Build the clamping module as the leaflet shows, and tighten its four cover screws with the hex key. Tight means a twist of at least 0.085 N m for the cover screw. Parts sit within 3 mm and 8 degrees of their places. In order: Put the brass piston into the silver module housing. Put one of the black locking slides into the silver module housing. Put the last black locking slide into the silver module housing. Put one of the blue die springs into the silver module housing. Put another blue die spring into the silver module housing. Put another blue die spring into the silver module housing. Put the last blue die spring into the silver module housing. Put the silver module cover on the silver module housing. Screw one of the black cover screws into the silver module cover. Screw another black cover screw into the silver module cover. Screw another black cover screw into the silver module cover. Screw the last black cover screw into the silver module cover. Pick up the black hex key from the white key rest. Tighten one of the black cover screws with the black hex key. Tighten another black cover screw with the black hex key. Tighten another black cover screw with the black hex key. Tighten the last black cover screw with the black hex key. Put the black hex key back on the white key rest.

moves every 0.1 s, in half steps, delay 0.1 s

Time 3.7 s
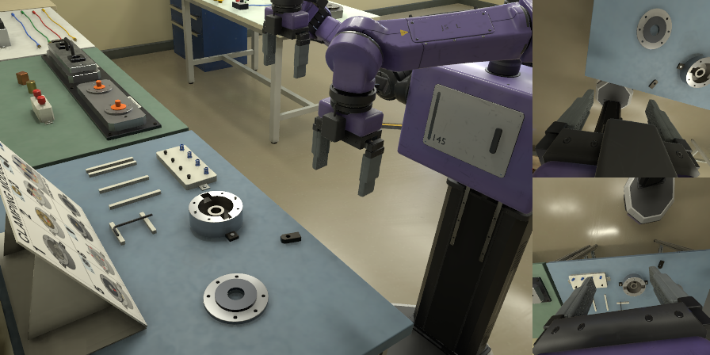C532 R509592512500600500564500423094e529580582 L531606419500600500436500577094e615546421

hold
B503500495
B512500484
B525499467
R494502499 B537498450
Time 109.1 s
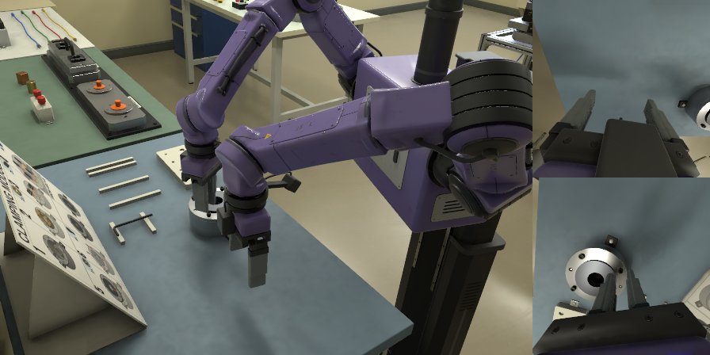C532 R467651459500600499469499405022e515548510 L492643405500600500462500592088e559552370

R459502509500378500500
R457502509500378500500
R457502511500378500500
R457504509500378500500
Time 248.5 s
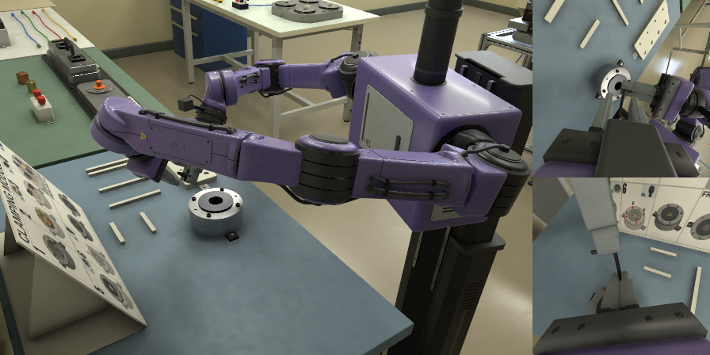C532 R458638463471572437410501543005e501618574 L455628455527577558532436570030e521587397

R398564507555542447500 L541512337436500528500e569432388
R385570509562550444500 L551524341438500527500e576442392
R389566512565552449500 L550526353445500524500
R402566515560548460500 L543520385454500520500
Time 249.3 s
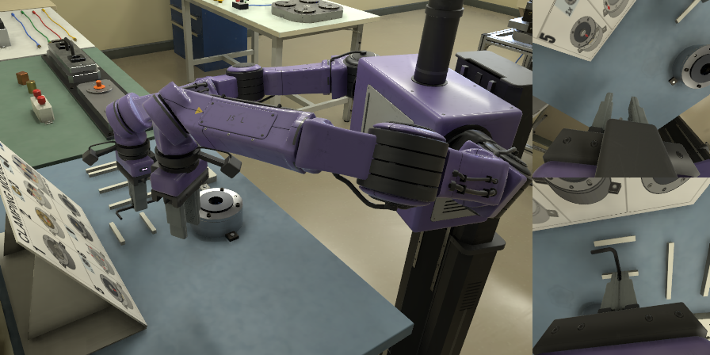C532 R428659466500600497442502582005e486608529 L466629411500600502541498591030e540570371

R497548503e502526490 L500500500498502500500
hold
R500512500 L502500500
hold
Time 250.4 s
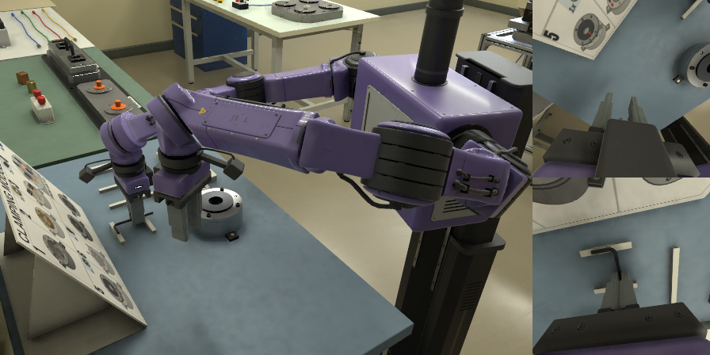C532 R427667467500600500444500583005e487612525 L466629410500600500542500591030e540570371

hold
hold
R498500500
hold
hold
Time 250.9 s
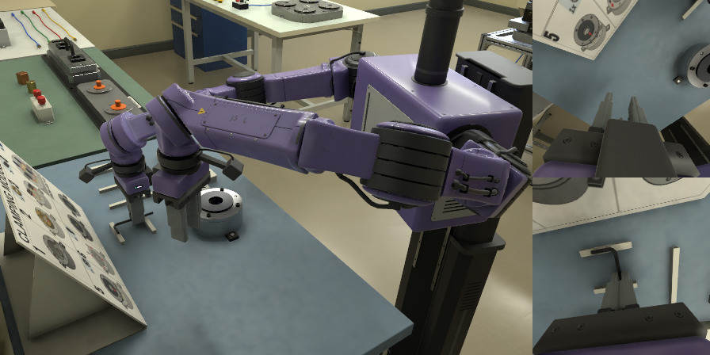C532 R427667467500600500444500583005e487612525 L466630410500600500542500591030e540570371

hold
R502500500
hold
R502500500500500500519
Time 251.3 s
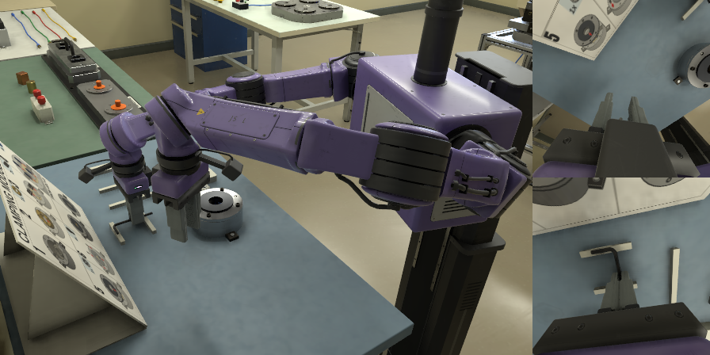C532 R427667467500600500444500583005e487612525 L466630410500600500542500591030e540570371

R500500500
hold
hold
R500492500
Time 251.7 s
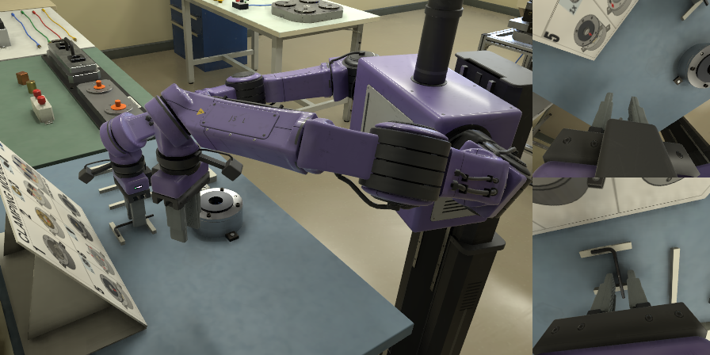C532 R427667467500600500444500583024e487612525 L466630410500600500542500591030e540570371

R500478500
R503448507
R506410520
R512390548e495458558
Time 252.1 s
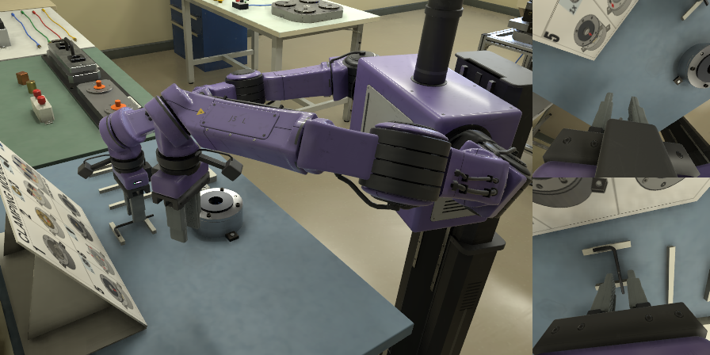C532 R427665467500600500444500583024e486610526 L466630410500600500542500591030e540570371

R520396585
R527414615
R529430632
R530446622e521482614
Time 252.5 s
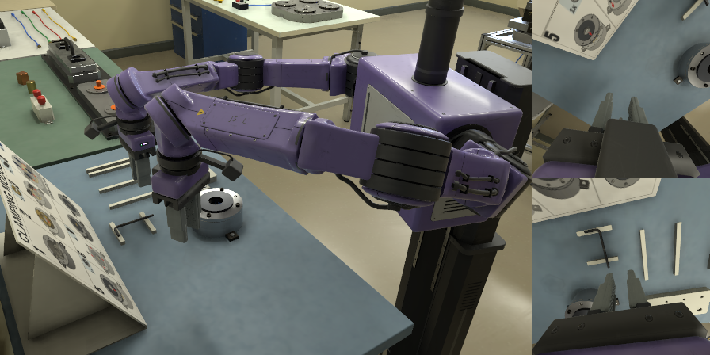C532 R430646480499600500444500583024e486604539 L466630410500600500542500591030e540570371

R523460596
R517474561
hold
R503496513 L500500498
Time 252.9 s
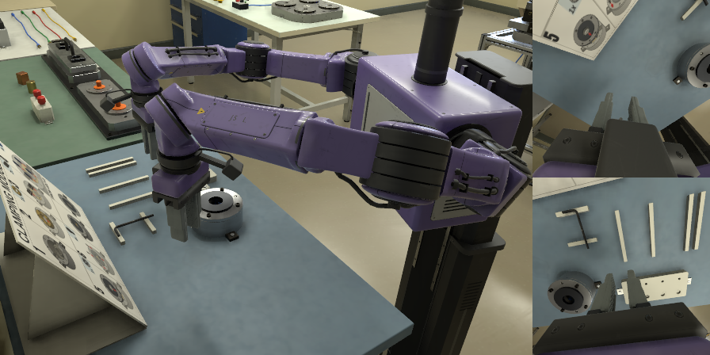C532 R433640496499600500444500583024e490601555 L466630410500600500542500591030e540570371

hold
R500500502
hold
hold
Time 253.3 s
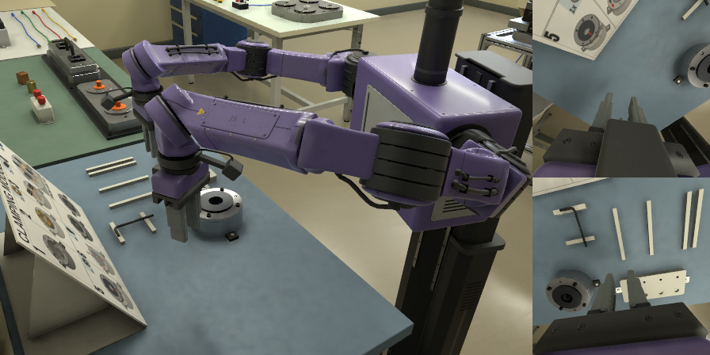C532 R434639496500600500444500583024e490601557 L466630410500600500542500591030e540570371

hold
hold
hold
hold
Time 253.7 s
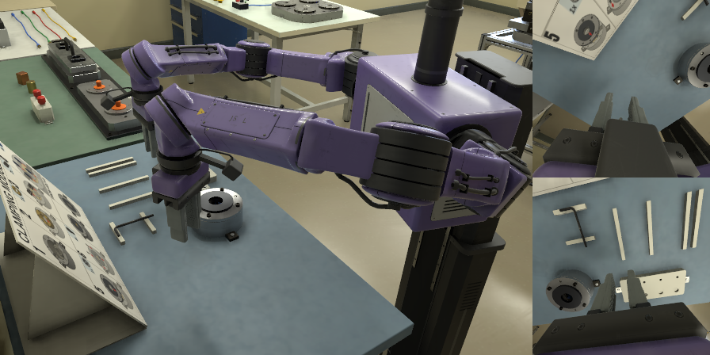C532 R434639496500600500444500583024e490601557 L466630410500600500542500591030e540570371

hold
hold
hold
hold
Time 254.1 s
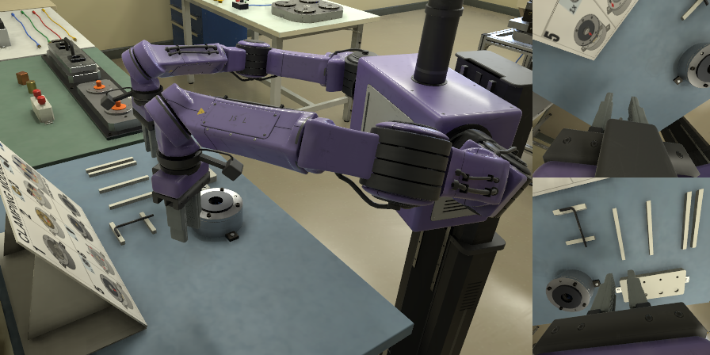C532 R434639496500600500444500583024e490601557 L466630410500600500542500591030e540570371

done
